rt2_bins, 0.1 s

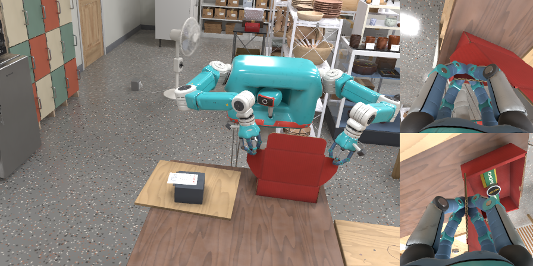R 508 -103 202, -1 26 -97, -31 92 25, 1, tips 0 -7 122, 7 0 122, 0 7 122, -8 0 122. L 533 212 200, -4 -25 -97, 91 -41 7, 1, tips 0 6 122, 7 0 122, 0 -8 122, -8 0 123. Base. Camera 1861 -228 940, -89 -6 -45, -8 100 4

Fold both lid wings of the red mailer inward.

0 123 132 129 128 137 97 255 128 128 128 128 128 128 128 128 128 128 128 128 123 125 128 129 136 160 255 128 128 128 128 128 128 128 128 128 128 128 128 128 128 128
